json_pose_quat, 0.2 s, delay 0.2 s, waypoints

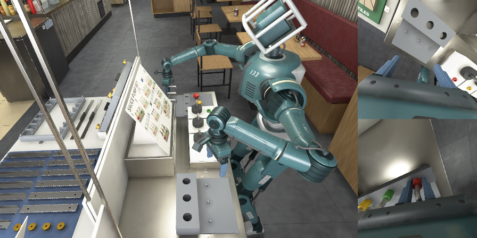R 550 -419 66, 5 0 -100, -21 -98 -1, 26. L 323 411 250, 0 1 -100, 35 -94 -1, 90. Base. Camera 418 992 913, 4 -79 -61, -100 0 -6
{"right": {"position": [0.550, -0.419, 0.066], "rotation": [0.004, -0.994, 0.104, -0.026], "gripper": 0.026}, "left": {"position": [0.323, 0.411, 0.250], "rotation": [0.003, -0.984, -0.176, 0.000], "gripper": 0.090}, "base": [0.000, 0.000, 0.000]}

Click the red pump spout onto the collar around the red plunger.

{"right": {"position": [0.550, -0.419, 0.072], "gripper": 0.000}, "left": {"position": [0.323, 0.410, 0.251], "rotation": [0.003, -0.984, -0.177, 0.000]}}
